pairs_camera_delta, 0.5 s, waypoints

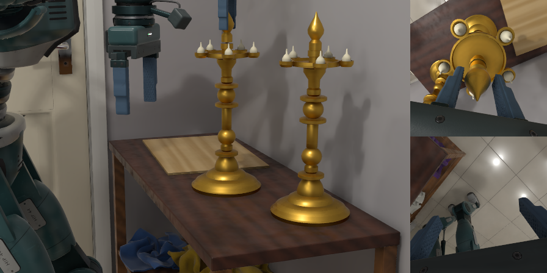R -110 -59 1082, 1 97 22, -27 22 -94, 110. L 52 -261 1551, 1 98 22, 36 -21 91, 42. Base. Camera 1199, 0 -98 -22

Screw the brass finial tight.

R: position x=+0 y=+0 z=+0 | L: position x=+0 y=+0 z=+0 rotation rx=-0.2 ry=-61.9 rz=-13.9 | base forward=+0 left=+0 turn_left=+0.0
